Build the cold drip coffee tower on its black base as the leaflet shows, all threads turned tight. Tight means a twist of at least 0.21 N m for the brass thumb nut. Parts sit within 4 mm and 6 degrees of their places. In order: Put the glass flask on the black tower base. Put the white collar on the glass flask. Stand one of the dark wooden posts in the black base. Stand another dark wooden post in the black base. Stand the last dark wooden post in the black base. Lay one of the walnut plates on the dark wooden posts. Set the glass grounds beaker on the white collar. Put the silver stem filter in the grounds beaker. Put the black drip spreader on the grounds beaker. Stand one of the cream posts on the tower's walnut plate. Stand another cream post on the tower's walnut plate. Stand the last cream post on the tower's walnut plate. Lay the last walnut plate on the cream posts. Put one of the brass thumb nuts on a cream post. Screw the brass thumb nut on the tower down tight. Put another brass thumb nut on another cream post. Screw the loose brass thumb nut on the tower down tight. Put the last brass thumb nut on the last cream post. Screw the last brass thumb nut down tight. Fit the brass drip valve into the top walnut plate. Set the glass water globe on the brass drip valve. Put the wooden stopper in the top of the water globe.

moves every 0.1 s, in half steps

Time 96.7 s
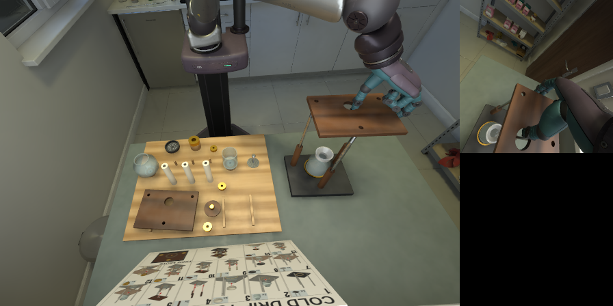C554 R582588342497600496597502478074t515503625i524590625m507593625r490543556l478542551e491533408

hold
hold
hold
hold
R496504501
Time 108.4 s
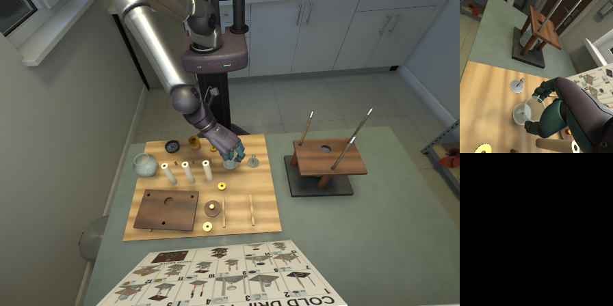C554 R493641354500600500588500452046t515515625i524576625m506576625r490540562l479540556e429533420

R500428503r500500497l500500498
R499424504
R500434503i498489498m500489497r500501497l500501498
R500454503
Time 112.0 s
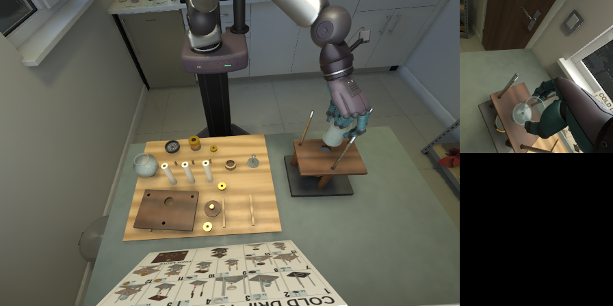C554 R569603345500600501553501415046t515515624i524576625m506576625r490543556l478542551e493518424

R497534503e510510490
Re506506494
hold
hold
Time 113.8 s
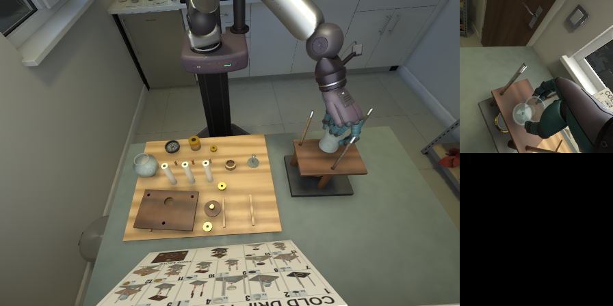C554 R569611346500600500553500415046t515515624i524576625m506576625r490543556l478542551e495519423

R496520501
R496518501
R497516503
hold
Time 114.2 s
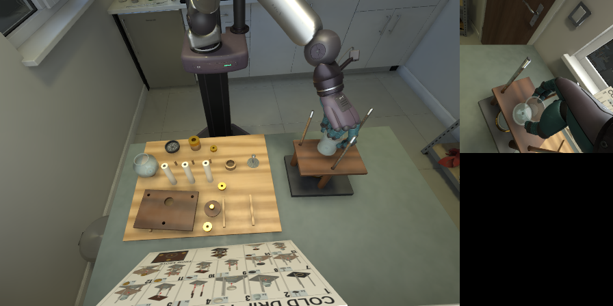C554 R569615345500600500553500415046t515515624i524576625m506576625r490543556l478542551e496520422

hold
R499500501
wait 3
Rt500512499i499494499m500494499
Rt500499500i500499500m500499500
Rt500498500i500502500m500502500
Rt500497500i500504500m500504500
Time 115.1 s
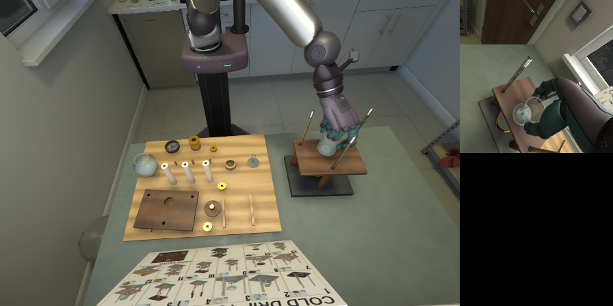C554 R569615345500600500553500415049t515513624i524577625m506577625r490543556l478542551e496520422

Rt500493500i500510500m500510500r500499502l500499501
Rr500496504l501497503
Rt500497500i500505500m500505500r500499505l500498505
Rr500499503
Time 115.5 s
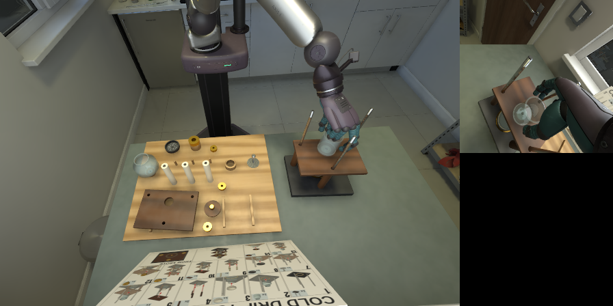C554 R569615345500600500553500415065t515506624i524586625m506586625r490541559l478539554e496520422

Rr500501504l500500502
R497496503t500501500r500500504l501500502
R497490503
R497478503r500500502l500500502
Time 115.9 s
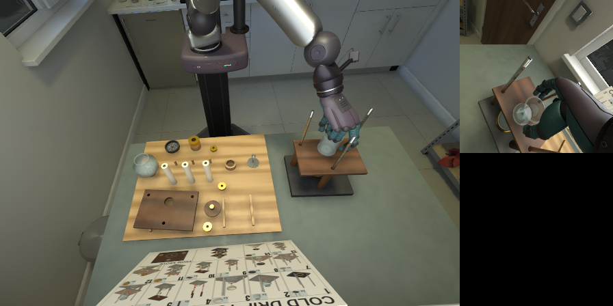C554 R569615345500600500553500415064t515507624i524587626m506586625r490541564l479539557e496520422

R497472503l500500502
R499470501r500499501
R497478503r500499501
hold
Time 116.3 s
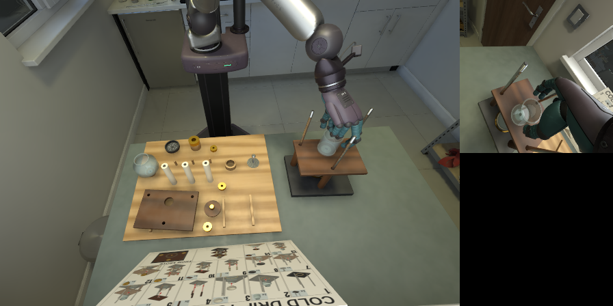C554 R569611346500600500553500415064t515507624i524587626m506586625r490541565l478539559e495519423

hold
hold
hold
R499474501t500512500i500489500m500488500
R499446501i500488500
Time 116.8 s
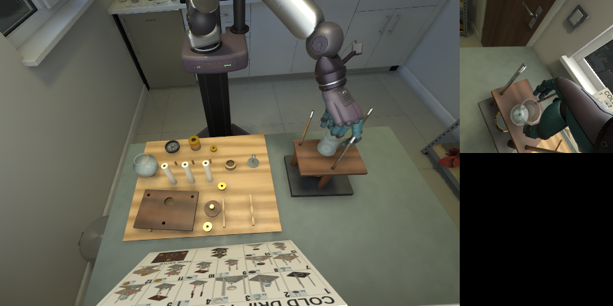C554 R569610346500600500553500415059t515510625i524584626m506583626r490540566l478539559e494519423

R494408503499504499500t500511500i500488500m500488500
R486388506497508500500t500510500i500492500
R473386507497516500500t500508500i500494500m500495500
R460402511496524501500t500503500i500495500m500495500
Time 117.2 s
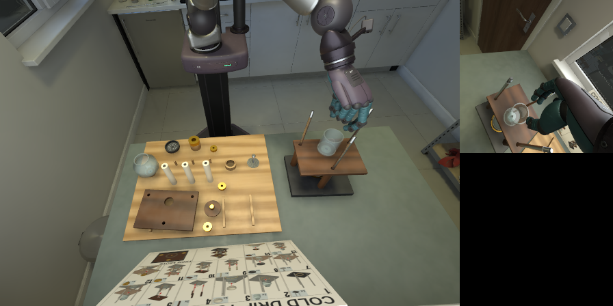C554 R567595346500600499550499413031t515524625i524570626m506571626r490540566l478539559e491514428

R445432515494534500500t500501499i500498499m500498499
R433458518492542500500t501508498i499495499m500495499r500500499l501500499
R425482518492546500500t500504499i500498499m500498499r499500500l501500500e498470561
R422500518490548501500t501510498i499495499m500495499r500500498l500500499e503476554
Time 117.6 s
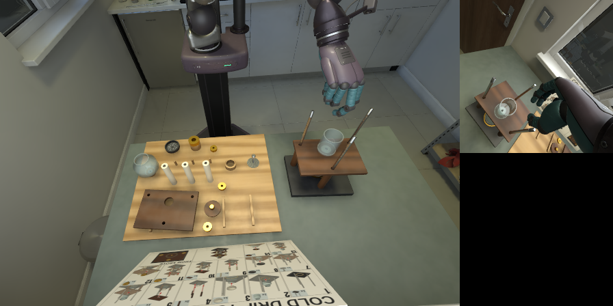C554 R560586347500600496534496406022t515529623i523566625m506567625r490540565l479539559e490508439

R422516518490550501500t500497501i500502501m500501501r500500501l500500501
R422526518490550501500
R422532518490550501500
R422536518490550501500
